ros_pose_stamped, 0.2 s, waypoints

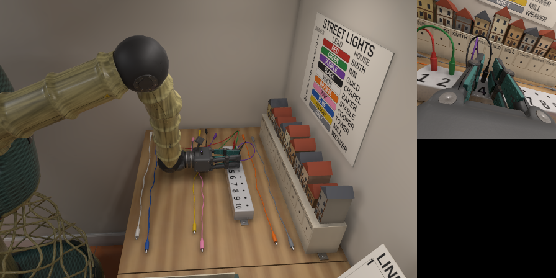R 846 -167 73, 97 -25 -1, -25 -97 -1, 19. Base. Camera 483 -939 718, 27 79 -55, 95 -32 1
pose: {position: {x: 0.8464, y: -0.1666, z: 0.0725}, orientation: {x: 0.704, y: -0.091, z: 0.700, w: 0.085}}
gripper: {position: 0.0195}
base: {forward: 0.0000, left: 0.0000, turn_left: 0.000}

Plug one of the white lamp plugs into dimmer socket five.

pose: {position: {x: 0.8358, y: -0.1643, z: 0.0762}, orientation: {x: 0.704, y: -0.090, z: 0.699, w: 0.084}}
